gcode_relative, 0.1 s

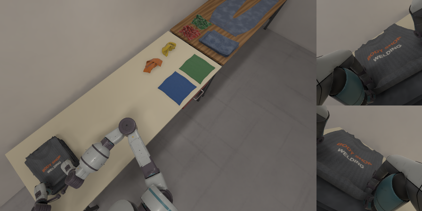R 701 92 891, 17 0 -99, 99 0 17, 2, tips 22 49 151, 29 71 154, 5 72 153. L 701 280 891, 16 0 -99, -99 0 -16, 0, tips 22 -50 152, 30 -69 154, 6 -68 153. Base. Camera 190 -249 2178, 28 -33 -90, -73 -68 2

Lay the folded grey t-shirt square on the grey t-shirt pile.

T1 G91 G1 X0.0 Y0.0 Z0.0 A0.0 B0.0 C0.0 S4.3
T1 M100 (thumb) 0.0 -6.0 2.0
T1 M100 (index) 0.0 3.0 1.0
T1 M100 (middle) -1.0 2.0 1.0
T2 G91 G1 X-1.1 Y0.5 Z-0.5 A0.1 B0.1 C0.0 S0.0
T2 M100 (thumb) 0.0 4.0 2.0
T2 M100 (index) 0.0 -3.0 1.0
T2 M100 (middle) 0.0 -1.0 1.0
